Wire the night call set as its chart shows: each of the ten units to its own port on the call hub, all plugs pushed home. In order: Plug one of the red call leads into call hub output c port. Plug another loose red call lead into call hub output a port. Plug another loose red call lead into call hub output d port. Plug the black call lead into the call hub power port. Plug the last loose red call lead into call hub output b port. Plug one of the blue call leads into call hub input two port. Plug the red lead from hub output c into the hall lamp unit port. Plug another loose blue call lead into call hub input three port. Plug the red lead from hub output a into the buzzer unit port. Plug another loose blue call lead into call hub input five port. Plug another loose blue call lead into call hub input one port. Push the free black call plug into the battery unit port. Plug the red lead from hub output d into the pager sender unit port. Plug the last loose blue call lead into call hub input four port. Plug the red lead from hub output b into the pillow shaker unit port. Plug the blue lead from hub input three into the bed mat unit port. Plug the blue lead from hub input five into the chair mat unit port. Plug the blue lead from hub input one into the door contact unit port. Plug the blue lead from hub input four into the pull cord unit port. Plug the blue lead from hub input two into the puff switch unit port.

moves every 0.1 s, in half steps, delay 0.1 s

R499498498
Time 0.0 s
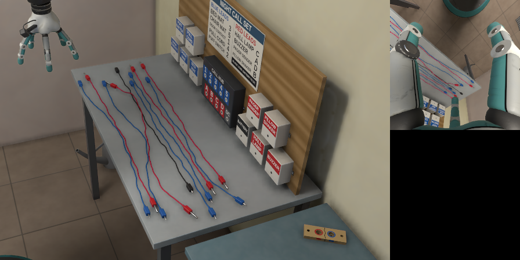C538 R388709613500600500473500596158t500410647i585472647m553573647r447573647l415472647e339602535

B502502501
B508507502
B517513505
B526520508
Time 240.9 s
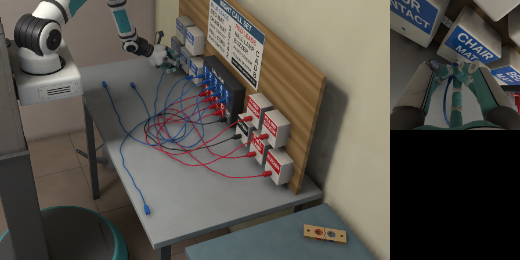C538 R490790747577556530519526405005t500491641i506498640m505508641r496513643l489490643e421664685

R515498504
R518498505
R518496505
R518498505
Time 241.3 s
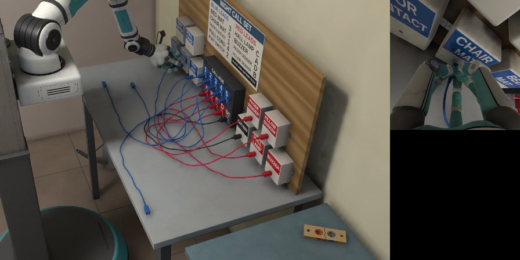C538 R492790747577556530519526405005t500491641i506498640m505508641r496513643l489490643e422665684

R520498507
R520498507
hold
R512498503
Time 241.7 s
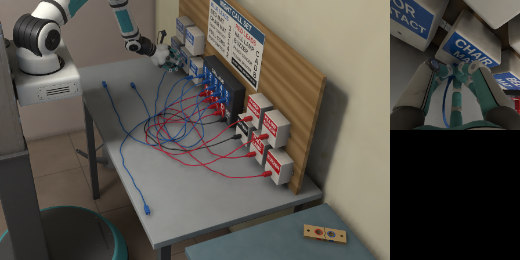C538 R493790748577557530519525405005t500491641i506498640m505508641r496513643l489490643e422665684

R507500501
hold
hold
R509496501t500509494i487504490m491487489r508484488l517510488
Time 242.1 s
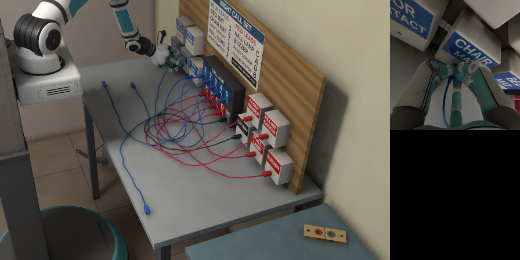C538 R493790747577556530519526405005t500491641i506498640m505508641r496513643l489490643e422665684

R507494501t500501500i499500500m500499500r500499500l501500500
R507492501t500499500i501500500m500501500r500501500l499500500
R507492501m501501500
R504492498503500497500t500500499r501499499l500500499
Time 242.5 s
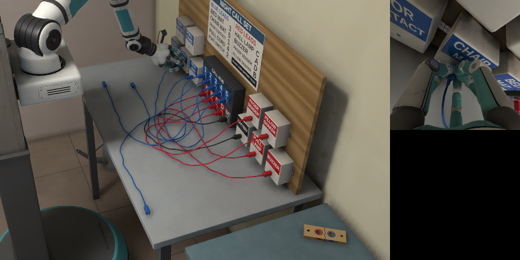C538 R494789748577556530518526405011t500488642i509497641m506510642r494516644l486489644e422665684

R498490496503500492500t500500499i500500499m500500499r500499499l500500499
R496490495506500484500t500496500i504499500m503503500r498502499l497500499
R494490496509500481500t500488502i513496503m507509503r493506501l489500501
R491486495507500486500t500483504i518494505m511513504r489509502l483499502
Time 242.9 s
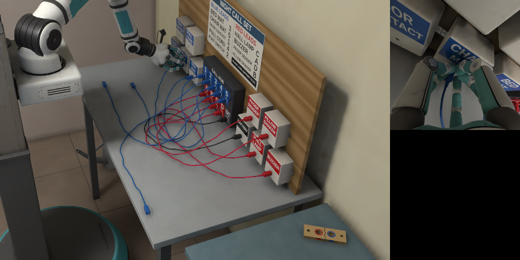C538 R494787748582547533521528406018t500484642i512496641m508513642r492518644l483488644e421667685

R491482493502500495500t500485504i517494505m510513504r489508503l485501503
R485476491494500511500t500490502i512496503l491501501
R477472486487500525500t500495501m504505501r496503501l497502501
R466462482486500532500i504499501
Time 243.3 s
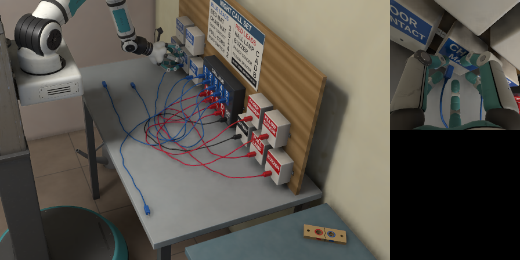C538 R490783746579553531519526405047t500468646i529491646m518525646r482525647l469489646e420659683

R457458477486498532500
R457460477492490521500m501501500
R462468477497480508500
R467478475499472503500
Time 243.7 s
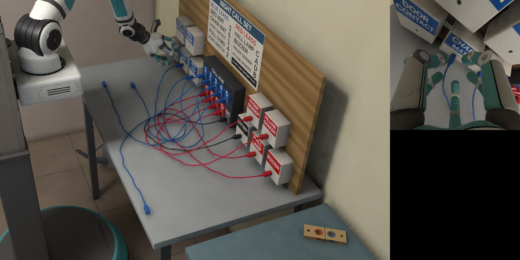C538 R481776742567567532523523405049t500468646i531490646m519526646r481526647l469490647e417645677

R469482474498466501500
R468484472498462501500
R468488472498462501500
R469490470498462501500
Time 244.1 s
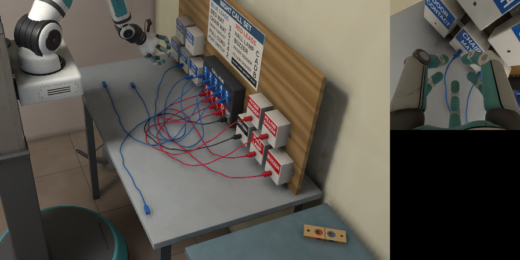C538 R474773737556568548547522414049t500468646i531490646m519527646r481526647l469490647e418637670

R469492470498462501500
R471496469501460502500
R471496469501460502500
R471498467498460501500
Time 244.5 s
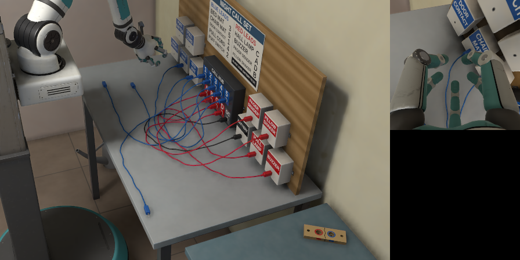C538 R467772731540568561569521431049t500468646i531490646m519527646r481526647l469490647e422633664

R471498469498460501500
R471500469500462500500
R471500469500462500500
R471500469498460501500
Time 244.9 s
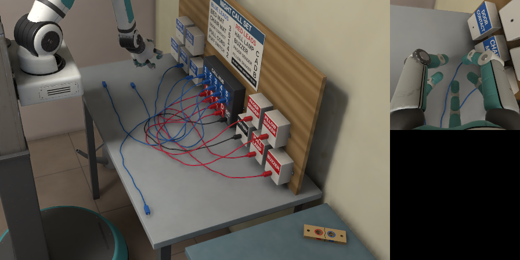C538 R461772725521569569586521453049t500468646i531490646m519527646r481526647l469490647e427632658

R473500468499460503500
R473502468499460503500
R471504469498460501500
R470506471500462500500
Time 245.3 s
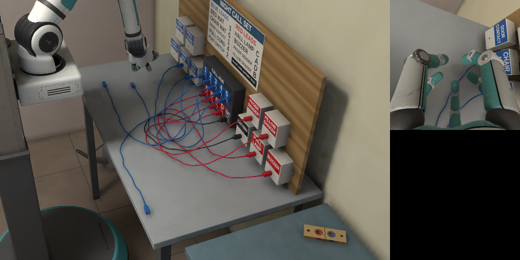C538 R454773719500570571596521480049t500468646i531490646m519527646r481526647l469490647e432632654

R471510473500462500500
R473516477498460501500
R475522482498462501500
R482526493499466503500
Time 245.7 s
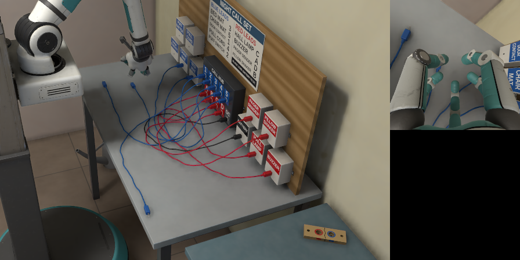C538 R448777715480570568598521507049t500468646i531490646m519527646r481526647l469490647e437635652

R488526498499472503500
R496516500500484500500
hold
hold
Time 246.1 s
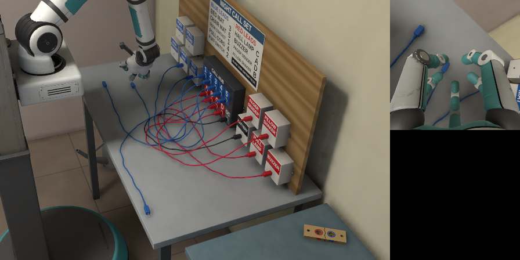C538 R446781715471571565596522520049t500468646i531490646m519527646r481526647l469490647e440640654

hold
R494512507
R490530517
R487544525500498500500
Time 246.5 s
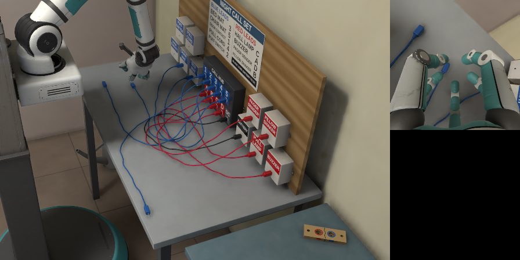C538 R445784716471571564596522520049t500468646i531490646m519527646r481526647l469490647e440642656

R487550525
R490550513
R494544502500500500500
R499532498
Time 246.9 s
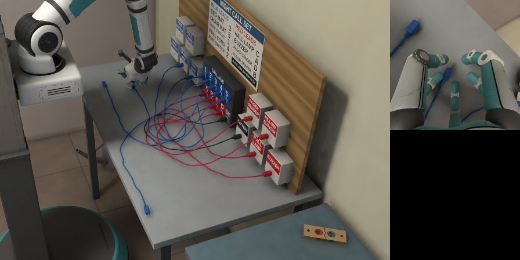C538 R444795720470571564595522521049t500468646i531490646m519527646r481526647l469490647e443652662

R499522498t500501500i499500500m499499500r501498500l502501500
R500512496t500505500i495501500m497496500r503495500l505502500
R499506494t500508500i492502500m495494500r505493500l508503500
R501502493t500511500i490503500m494492500r506491500l510503500
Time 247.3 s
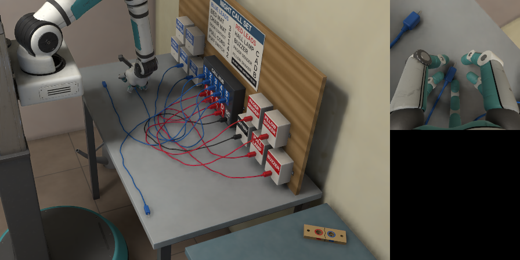C538 R444798720470571564595522521041t500472647i528491647m517524646r484523647l473491647e444655663

R502502495t500511500i489504500m493491500r506491500l511504500
Rt500505500i493502500m494491500r503495500l505502500
Rt500505500i495502500m497496500r499500499l499500499
Rt500501499i499500499r501496498l503502498
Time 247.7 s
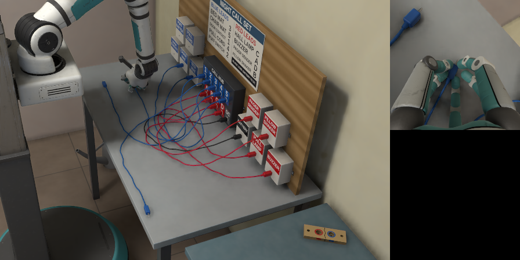C538 R444799720470571564595522521024t500481647i518494647m511515647r489518648l480492647e444656663

Rt500506497i491503495m496494495r506489494l511505494
R498490496t500514492i480506487m488483487r514478487l524510487
R498482496t500517490i476508484m486480484r515476483l527511483
R500470496t500519487i475508480m484479480r516471476l530515476
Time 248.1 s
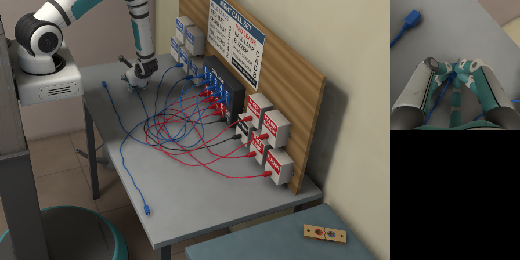C538 R444797719470571564595522521008t500489643i508497641m506508642r496514644l488491644e444654662

R500460496t500521484i474509476m483477475r516468470l532518470
R501456493
R502458490t500519485i476508478r515469471
R501472493
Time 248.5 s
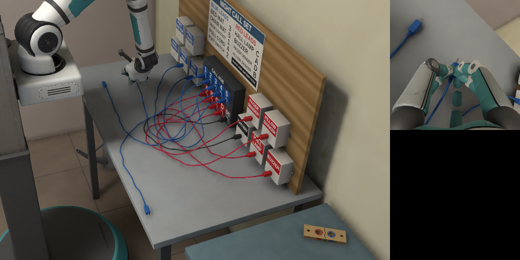C538 R445789718470571564595522520006t500491642i506498640m507508641r498513643l489491644e442647659

R500488496
hold
hold
R504480498500506500500
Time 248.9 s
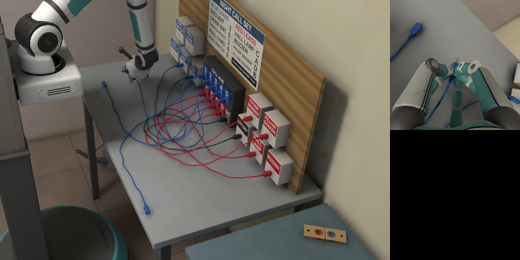C538 R445788718470571564595522521006t500491641i506498640m507508641r498513643l489491644e441646659

R507464501502514499500
R510462513502524499500
R511472526502530499500
R513482536504534498500
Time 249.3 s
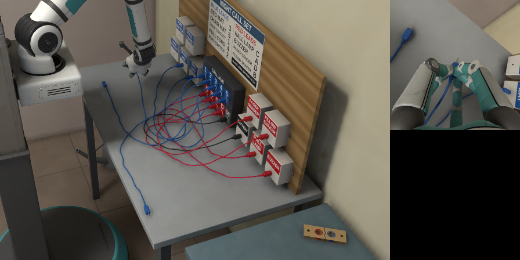C538 R447781721481570568598522505006t500491641i506498640m507508641r498513643l489491644e437640658

R513488540504536498500
R511494541504536498500
R509496542504538498500
R510498544504538498500
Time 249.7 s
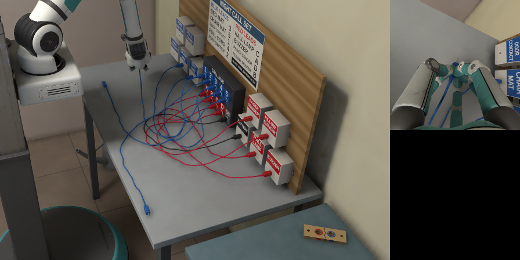C538 R451780731501569573596521479006t500491641i506498640m507508641r498513643l489491644e431639663

R510500544504536498500
R512500543503536497500
R512500543503538497500
R510500544504538498500
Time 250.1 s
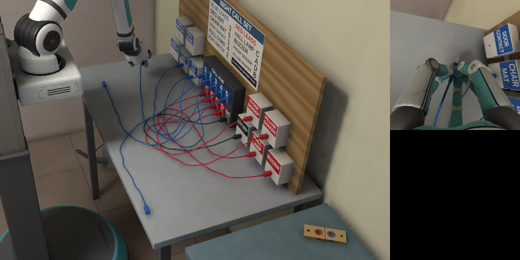C538 R454780741521567571587520455006t500491641i506498639m507508641r498513643l489491644e424641670

R510500544504538498500
R511500545504536498500
R513500545504536498500
R514502542504538498500
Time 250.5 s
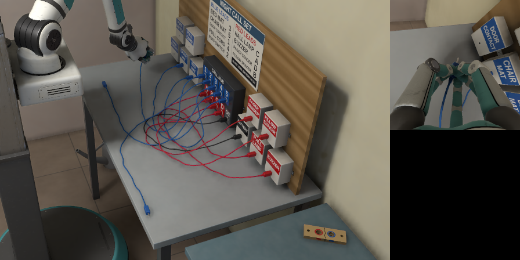C538 R457781751540565564572521434006t500491641i506498639m507508641r498513643l489491644e416645677

R514504542504538498500
R516508541504538498500
R519508540504538498500
R522512536502536499500
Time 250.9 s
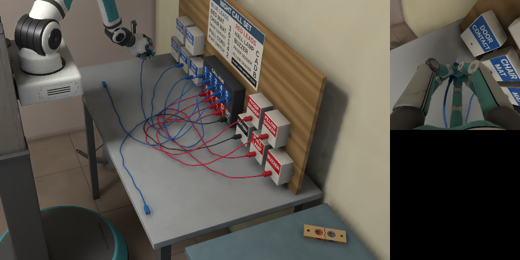C538 R461783760557563552551523417006t500491641i506498639m507508641r498513643l489491644e410652684

R525516533502536499500
R527518528504538498500
R529518522504536498500
R530516520504532498500
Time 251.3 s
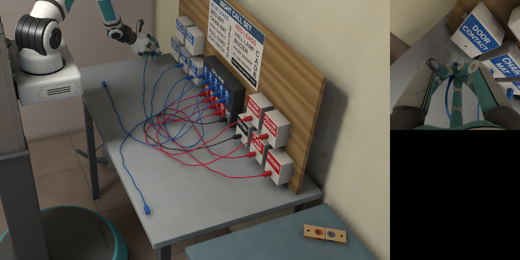C538 R468787766569562537528524407006t500491641i506498639m507508641r498513643l489491644e408663689

R533514516502526499500
R532510514502516499500
R531506511
R518500505
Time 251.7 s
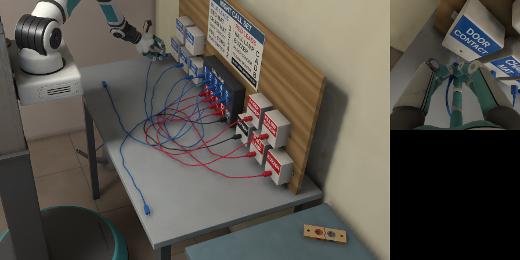C538 R475790770574562528516525404006t500491641i506498639m507508641r498513643l489491644e410671691

hold
hold
R498498496
R501498497
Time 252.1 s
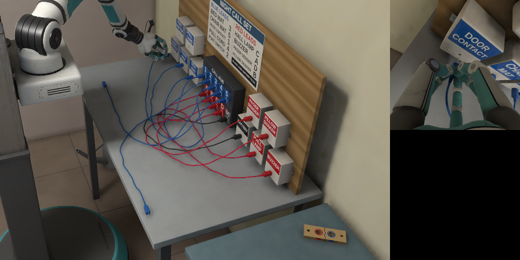C538 R476790770574562528516525404006t500491641i506498639m507508641r498513643l489491644e410672691

R504498500
R510496502
R510496502
R507496501
